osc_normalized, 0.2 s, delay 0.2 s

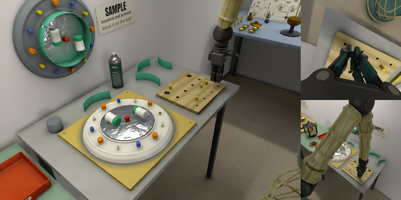R 362 -567 60, 0 1 -100, 43 90 1, 9. Base. Camera 577 494 691, 9 -80 -59, -100 -9 -3

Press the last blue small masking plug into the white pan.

[0.211, 0.204, 0.026, -0.009, 0.007, 0.000, 0.99, 0.000, 0.000, 0.000]
